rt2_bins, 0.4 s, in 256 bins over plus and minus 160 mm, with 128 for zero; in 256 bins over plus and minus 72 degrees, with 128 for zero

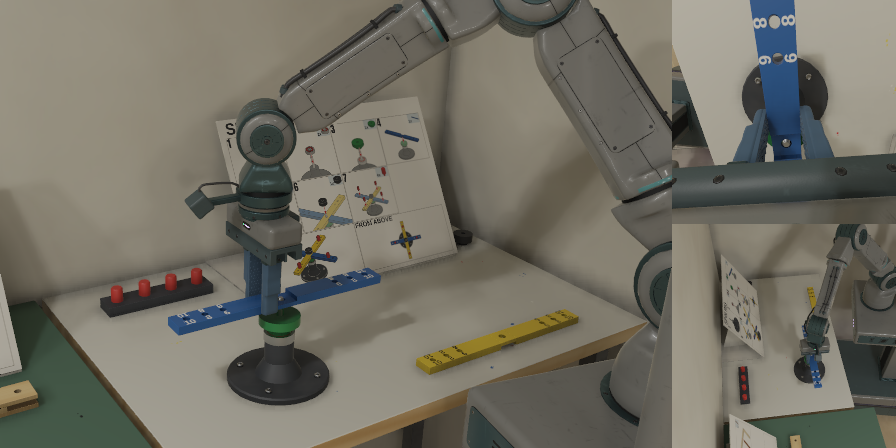R 365 417 127, 1 0 -100, 98 22 1, 29. Camera -607 749 641, 85 -38 -37, -39 -92 5

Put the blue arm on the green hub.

0 128 128 120 128 128 128 254
